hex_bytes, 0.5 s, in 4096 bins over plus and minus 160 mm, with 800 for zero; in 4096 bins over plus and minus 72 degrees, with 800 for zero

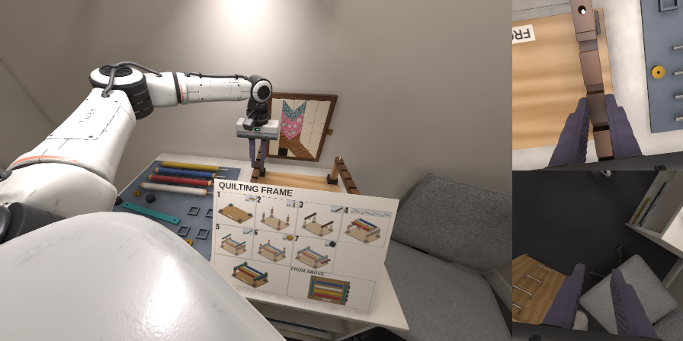R 437 229 -126, 0 100 0, -21 0 98, 34. L 6 388 497, 0 100 0, -99 0 16, 21. Base. Head 40 40. Camera 553, 0 64 77, 100 0 0

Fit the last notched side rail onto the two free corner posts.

800800800800800800BB87FE800878800800800FFA800800800800800
